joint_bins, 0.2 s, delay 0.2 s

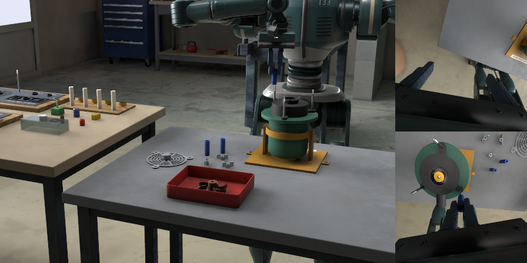R joints 93 30 -82 119 -83 98 79, 348 -71 272, 1 -1 -100, 18 -98 1, 14. L joints 18 110 -7 128 112 -87 33, 298 373 310, 0 0 -100, 0 -100 0, 110. Torso joints 426. Base. Camera 2080 114 599, -93 -23 -29, -24 97 0

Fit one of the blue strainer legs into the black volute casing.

128 128 128 128 127 128 128 0 128 128 128 128 128 128 128 255 128 128 128 128
